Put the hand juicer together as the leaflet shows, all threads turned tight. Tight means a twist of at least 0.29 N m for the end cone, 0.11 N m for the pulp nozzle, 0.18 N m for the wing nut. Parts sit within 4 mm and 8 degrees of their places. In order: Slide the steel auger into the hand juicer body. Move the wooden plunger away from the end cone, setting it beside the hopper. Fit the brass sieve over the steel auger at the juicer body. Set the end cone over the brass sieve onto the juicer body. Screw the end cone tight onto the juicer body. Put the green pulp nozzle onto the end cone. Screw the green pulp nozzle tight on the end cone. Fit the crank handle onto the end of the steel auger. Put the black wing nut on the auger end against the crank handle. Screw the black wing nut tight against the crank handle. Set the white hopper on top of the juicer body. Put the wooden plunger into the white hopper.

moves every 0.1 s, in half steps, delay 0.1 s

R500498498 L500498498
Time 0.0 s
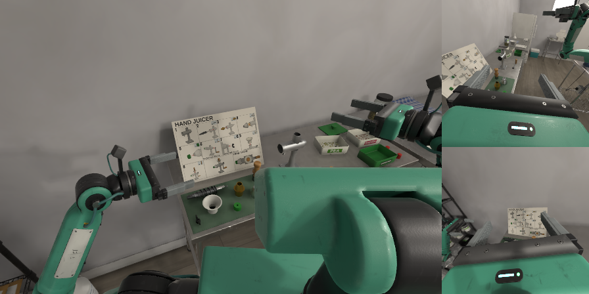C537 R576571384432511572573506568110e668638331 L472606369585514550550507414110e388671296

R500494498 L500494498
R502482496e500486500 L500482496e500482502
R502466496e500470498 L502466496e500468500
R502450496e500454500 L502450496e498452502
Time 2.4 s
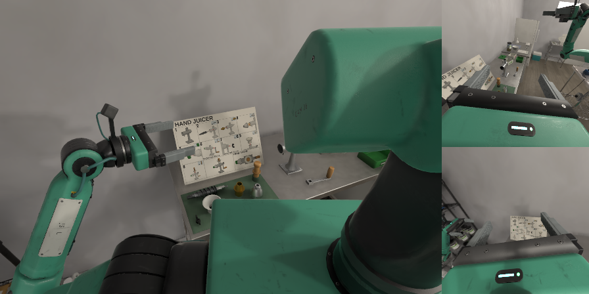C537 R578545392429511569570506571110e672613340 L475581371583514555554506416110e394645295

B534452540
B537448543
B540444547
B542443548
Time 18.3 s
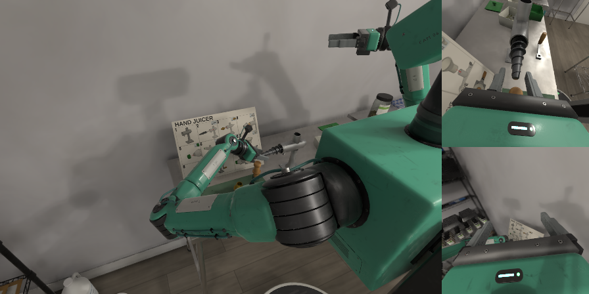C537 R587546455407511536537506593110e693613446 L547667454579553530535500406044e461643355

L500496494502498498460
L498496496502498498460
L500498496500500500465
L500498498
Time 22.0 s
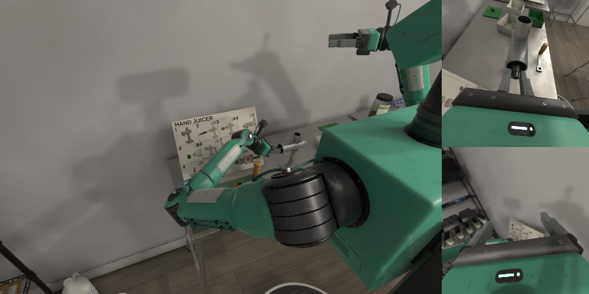C537 R587546455407511536537506593110e693612446 L564665461579553530536500407020e469644367

L510498502
hold
hold
hold
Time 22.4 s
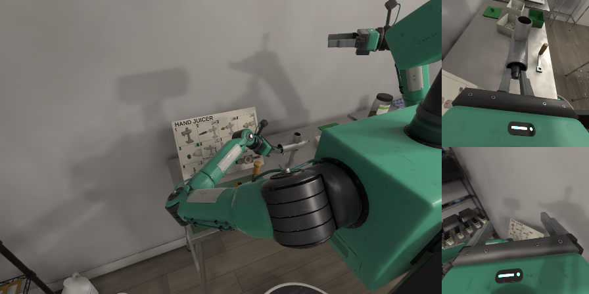C537 R587545455407511536537506593110e693612446 L564665461579553530536500407019e470644367

L502498498500500500500
hold
hold
hold
L500498498
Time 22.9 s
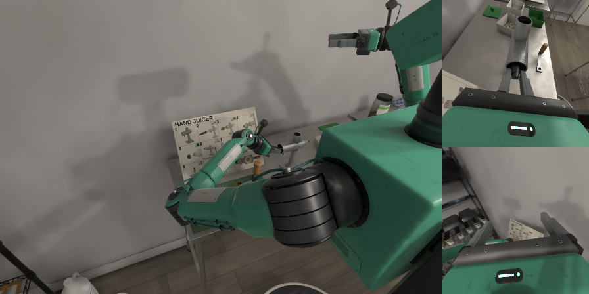C537 R587546455407511536537506593110e693612446 L564665461579553530536500407019e469644367

hold
hold
hold
L500498498500500500525
hold
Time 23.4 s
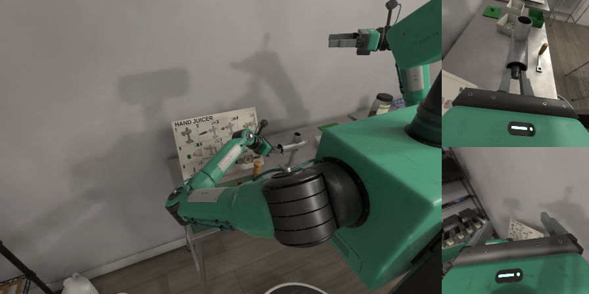C537 R587546455407511536537506593110e693612446 L564665461579553530536500407019e469644367

hold
hold
L498496496
L492492494
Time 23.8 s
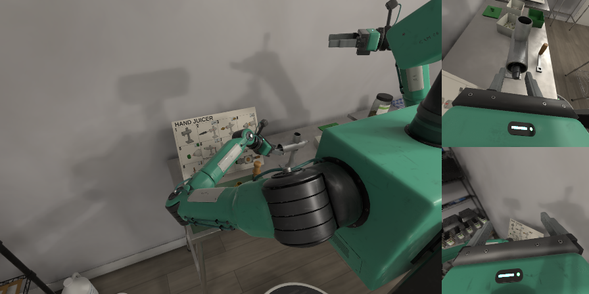C537 R587546455407511536537506593110e693612446 L564665461579553530536500407044e469644367

L479486489502496500515
L457484474500488500500
L436488459498476502500
L425498446496462504500
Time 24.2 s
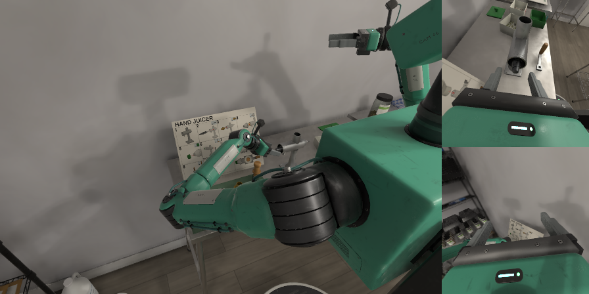C537 R587546456407511536537506593110e693612446 L558663458577554535541500409059e466643363

L423508438496450506500
L421514434496444504500
L425512438498444502500
L437510449500454500500
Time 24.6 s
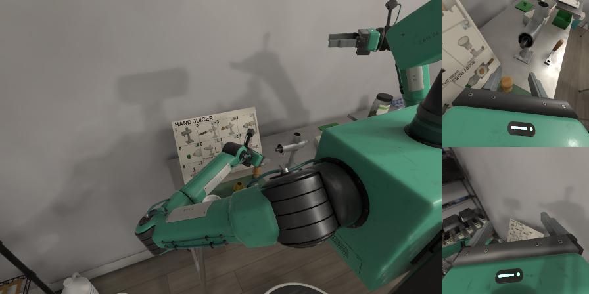C537 R587545455407511536537506593110e693613446 L541665446558558558570500429059e454641343

L454506462500466500500
L475504481500482500500
L492502494
hold
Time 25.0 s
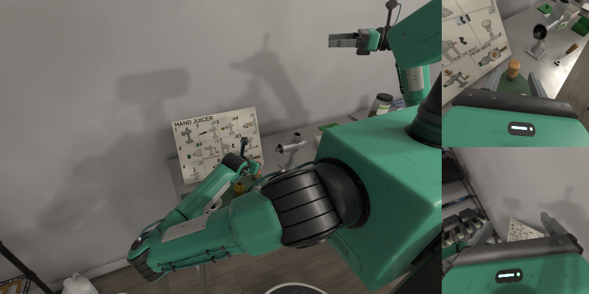C537 R587545455407511536537506593110e693613446 L533666439545557568583500445059e453644328

hold
L508508508
L515520517
L519530527
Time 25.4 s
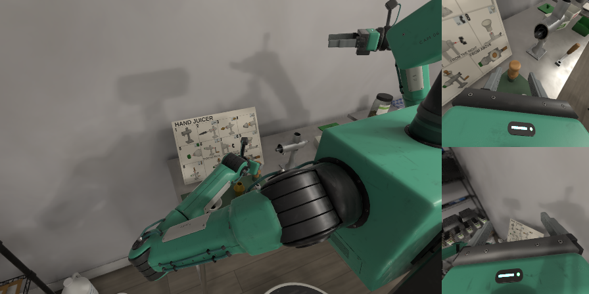C537 R587546455407511536537506593110e693613446 L534667441545558568583500445059e453645329

L522534533498500500500
L524536533
L521534529
L517526523
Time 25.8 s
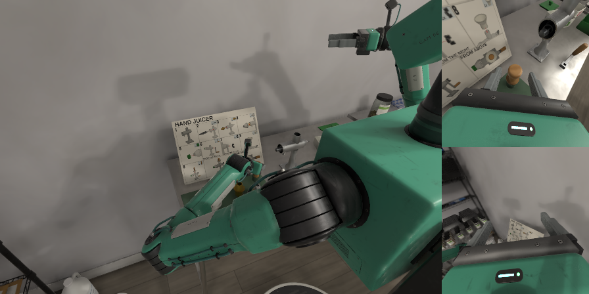C537 R587546455407511536537506593110e693613446 L538675448545558568583500445059e459650335

L513518517
L508510510
L502506504
L502502500
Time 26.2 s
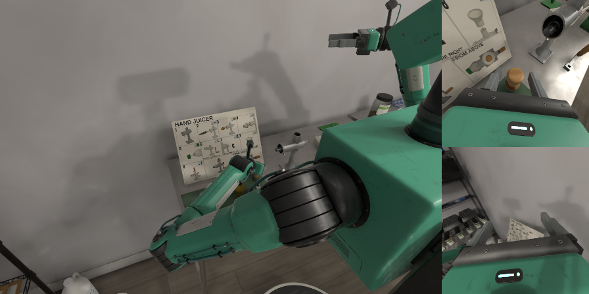C537 R587546455407511536537506593110e693612446 L541679451545558568583500445059e462653338

hold
hold
L500498498500500500460
hold
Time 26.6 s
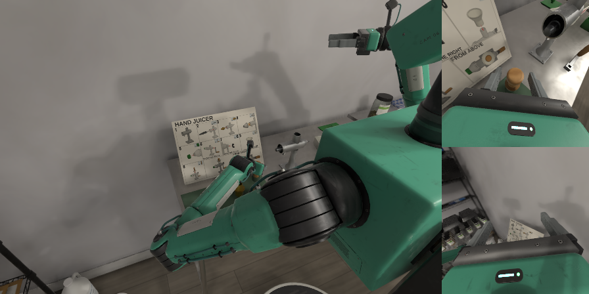C537 R587546455407511536537506593110e693613446 L541679451545558568583500445057e463653338

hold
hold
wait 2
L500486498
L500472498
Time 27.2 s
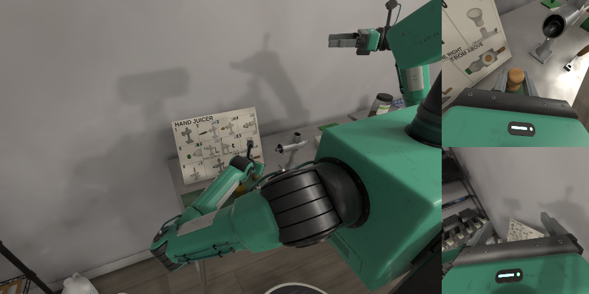C537 R587546455407511536537506593110e693613446 L541679451545558567583499445032e463653338

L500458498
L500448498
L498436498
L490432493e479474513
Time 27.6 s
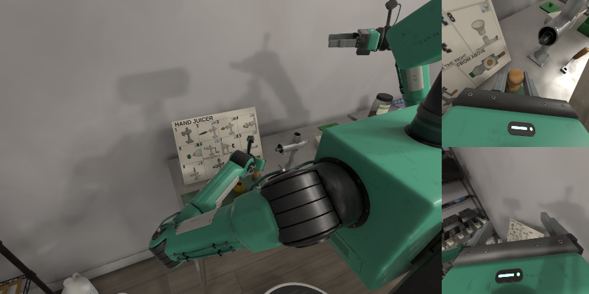C537 R587546455407511536537506593110e693613446 L541672452545558568583500445034e462652340

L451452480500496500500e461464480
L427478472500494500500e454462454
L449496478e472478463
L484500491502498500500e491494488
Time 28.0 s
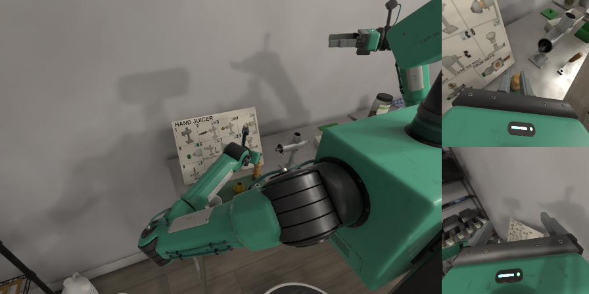C537 R587546456407511536537506593110e693613446 L533662449543558569585500447019e455645337

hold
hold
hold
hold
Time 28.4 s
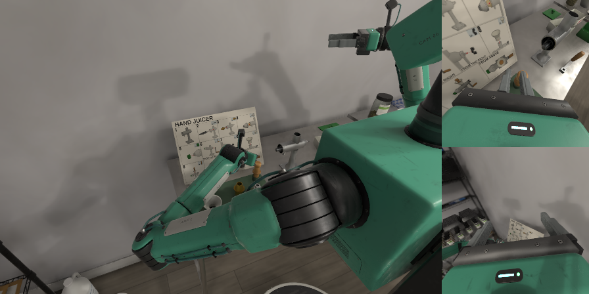C537 R587546455407511536537506593110e693613446 L530662448543558569585500447019e454644335

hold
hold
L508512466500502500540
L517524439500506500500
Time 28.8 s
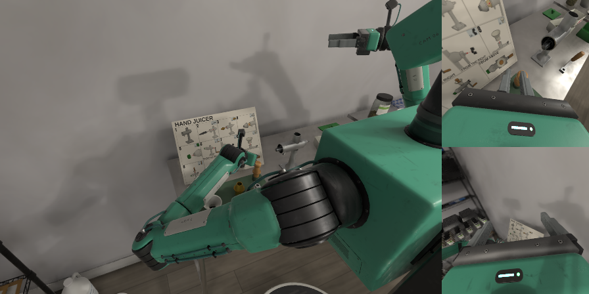C537 R587545455407511536537506593110e693613446 L530662448543558569585500447019e454644335

L514520449
L505506480
hold
hold
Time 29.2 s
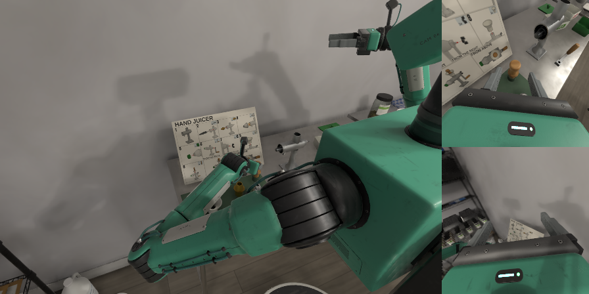C537 R587545455407511536537506593110e693613446 L533666439545558568584500445059e453645328

hold
hold
hold
hold
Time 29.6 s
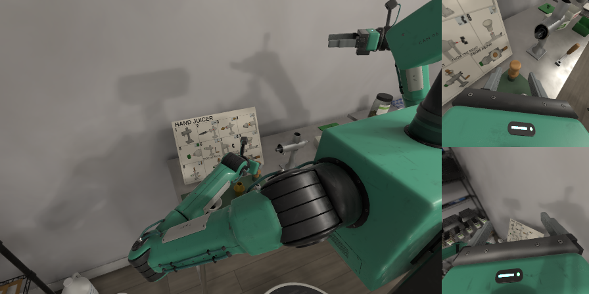C537 R587546455407511536537506593110e693613446 L533666440545558568584500445059e453645328

L506508508
L513520517
L521530527
L524536531
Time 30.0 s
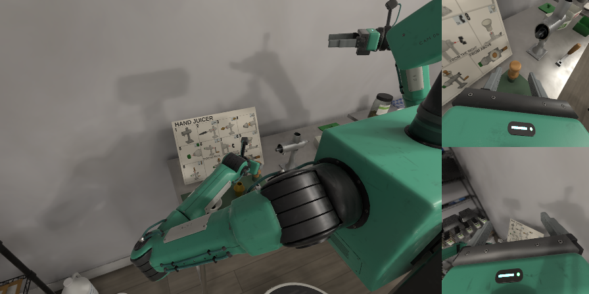C537 R587546455407511536537506593110e693613446 L534668441545558568584500445059e455647330

L524536531
L521532529
L517526523
L513520517
